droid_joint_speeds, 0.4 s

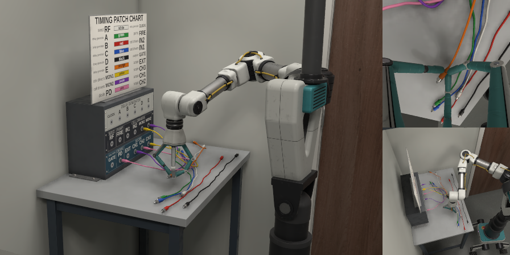R joints 96 41 -111 123 82 -73 -97, 484 -109 11, 0 0 -100, -100 0 0, 6, tips 0 -11 166, 5 6 165, -5 7 166. Torso joints 369. Base. Camera -414 1269 656, 50 -83 -26, -85 -52 2

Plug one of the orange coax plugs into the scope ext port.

[-0.01, -0.13, 0.06, -0.04, 0.03, -0.03, 0.09, 1.00, 0.000, 0.000, 0.000, 0.000, 0.000, 0.000, 0.000, 0.000, 0.000, 0.000, 0.000, 0.000, 0.000]
